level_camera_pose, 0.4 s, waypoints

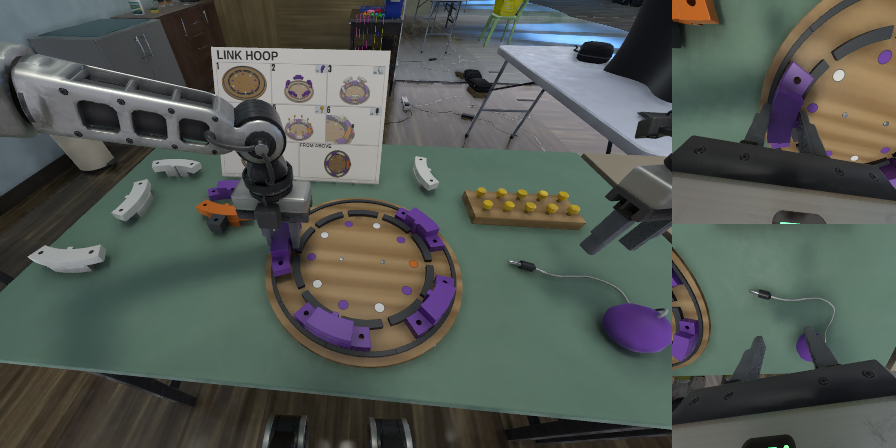R 400 285 229, 1 100 0, 99 -1 12, 54. L -96 360 296, 0 100 0, 100 0 -8, 35. Base. Head 2 47. Camera 417, 0 73 68, 100 0 0
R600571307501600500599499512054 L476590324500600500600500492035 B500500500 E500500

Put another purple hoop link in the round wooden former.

R600571307500600500599500512054 L476592324500600500600500491025
